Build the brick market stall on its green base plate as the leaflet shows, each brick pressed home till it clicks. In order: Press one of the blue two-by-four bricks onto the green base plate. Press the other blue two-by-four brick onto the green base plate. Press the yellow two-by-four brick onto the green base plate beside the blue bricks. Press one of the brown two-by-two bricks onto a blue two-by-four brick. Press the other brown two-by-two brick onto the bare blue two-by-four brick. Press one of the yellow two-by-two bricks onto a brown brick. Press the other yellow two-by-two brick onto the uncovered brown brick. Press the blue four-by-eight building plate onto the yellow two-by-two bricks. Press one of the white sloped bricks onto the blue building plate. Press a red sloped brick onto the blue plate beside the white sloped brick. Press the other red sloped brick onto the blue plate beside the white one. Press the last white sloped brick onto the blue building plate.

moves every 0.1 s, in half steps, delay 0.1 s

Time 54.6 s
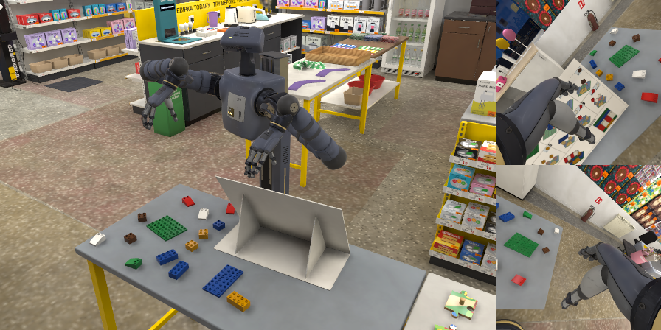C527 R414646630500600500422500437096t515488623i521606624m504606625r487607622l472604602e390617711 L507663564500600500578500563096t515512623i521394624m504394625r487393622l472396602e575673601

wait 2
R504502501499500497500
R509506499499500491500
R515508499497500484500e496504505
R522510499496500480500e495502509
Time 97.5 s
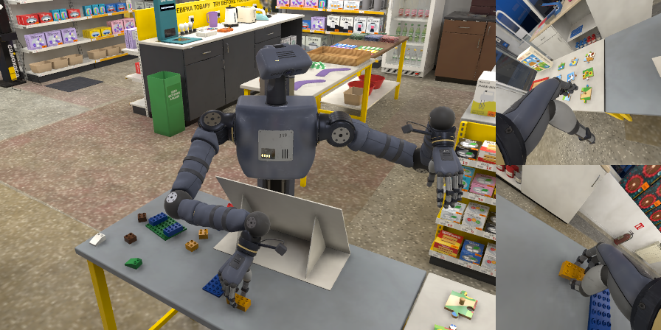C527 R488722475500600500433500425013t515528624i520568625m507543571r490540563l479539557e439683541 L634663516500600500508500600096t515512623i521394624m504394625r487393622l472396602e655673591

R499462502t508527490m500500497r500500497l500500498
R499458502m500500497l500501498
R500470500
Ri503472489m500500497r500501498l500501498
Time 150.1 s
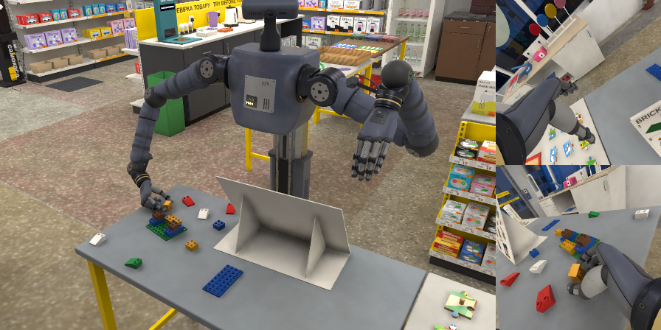C527 R415722603582553480476500403029t516517624i516578625m507543569r490541560l479539554e401634673 L568617476500600500557500583096t515512623i521394624m504394625r487393622l472396602e623627531

Rr500500503l500500507
Rr500500502l499501508
Rm500500501r500500502l499501506
R500504500r500500502l499501505
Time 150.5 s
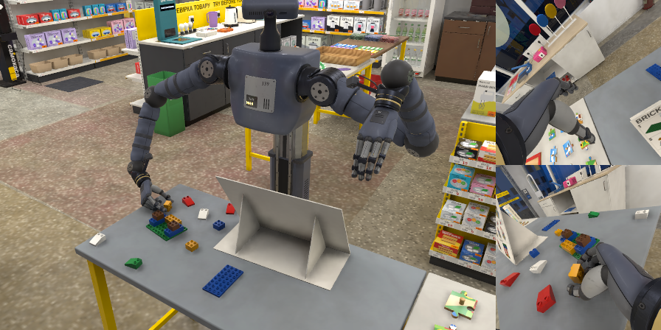C527 R415722603582553479476499403030t515516624i515578625m507543573r490541565l479538561e401634673 L568617476500600500557500582096t515512623i521394624m504394625r487393622l472396602e623627531

Rr500499501
R499498497
R499488497
R500474500
R500466500l500500499
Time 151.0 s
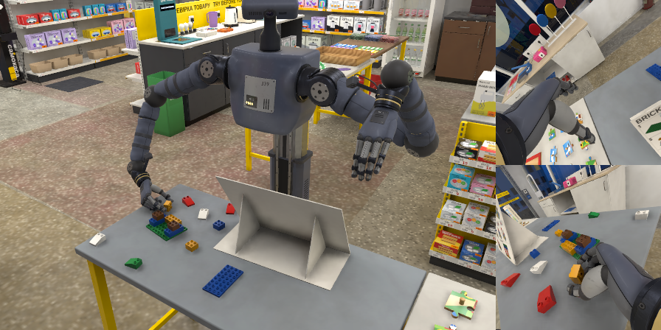C527 R415721602582553480476500403030t515516624i515578625m507543574r490540566l478539564e400633673 L568617476500600500556500583096t515512623i521394624m504394625r487393622l472396602e623627531

R502474501502500505500l500500498
R502486501504500514500l501500497
R502492501505500523500
R503492499507500530500l501500498
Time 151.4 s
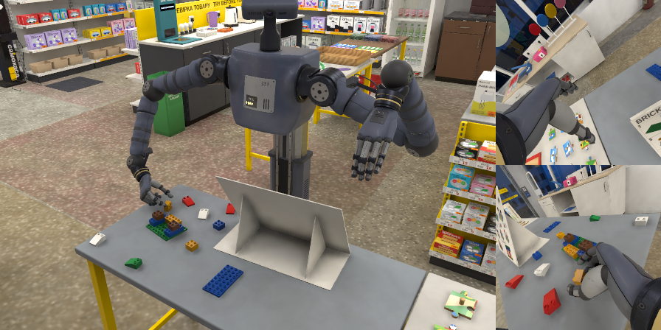C527 R415716602580557480476500403030t515516624i515578625m507543574r490540566l478539563e399627676 L568617476500600500556500583096t515512623i521394624m504394625r487393622l472396602e623627531

R504490499509500535500l500500498
R504490499509500537500
R504490499509500537500
R505492498509500537500
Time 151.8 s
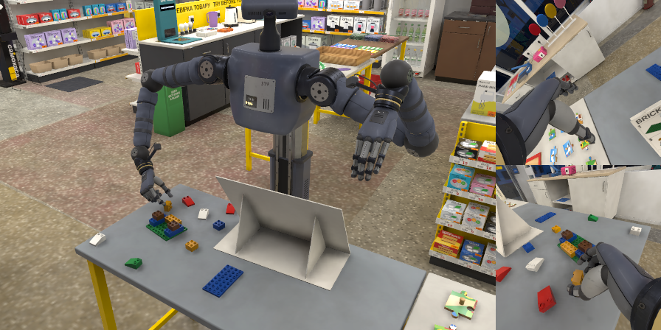C527 R415715602564575484476500403030t515516624i515578625m507543574r490540566l478539560e398618680 L568617476500600500556500583096t515512623i521394624m504394625r487393622l472396602e623627531

R505492498511500537500
R506492500511500537500
R505492498508500532500
R505494498506500527500
